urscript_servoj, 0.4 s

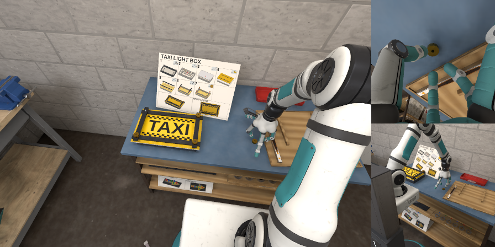R joints 10 30 113 0 36 73, 538 -86 57, 0 0 -100, 12 -99 0, 38, tips 0 -27 146, 112 -36 130, 16 22 147, -16 22 147, -111 -36 131. Torso joints 718. Base. Head 8 53. Camera 15 197 796, 59 8 -80, 14 -99 0
servoj([0.1797, 0.5284, 1.9729, 0.0003, 0.6370, 1.2675])
rq_move(194)
set_thumb([0.000, -0.027, 0.146])
set_index([0.112, -0.036, 0.130])
set_middle([0.016, 0.022, 0.147])
set_ring([-0.016, 0.022, 0.147])
set_little([-0.111, -0.036, 0.131])
set_torso([0.718])
set_base([0.000, 0.000, 0.0000])
set_head([0.1396, 0.9263])

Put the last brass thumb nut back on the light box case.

servoj([0.1783, 0.6016, 1.9675, 0.0000, 0.5675, 1.2702])
set_index([0.113, -0.036, 0.130])
set_middle([0.016, 0.022, 0.146])
set_little([-0.113, -0.037, 0.129])
set_base([0.000, 0.000, -0.0003])
set_head([0.1379, 0.9261])
